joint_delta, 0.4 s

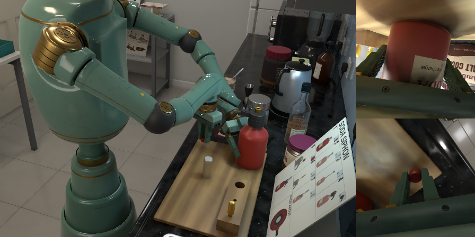R joints 61 7 -79 81 -158 111 166, 429 13 48, 0 0 -100, -75 66 0, 21. L joints 75 10 -117 58 -139 -11 -130, 592 -58 59, 44 -76 -48, 87 49 1, 92. Torso joints 447. Base. Camera 465 -1059 740, -11 86 -50, 99 15 4

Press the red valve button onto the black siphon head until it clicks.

R598514506594542607492479 L499503504504499502497490 B500500500
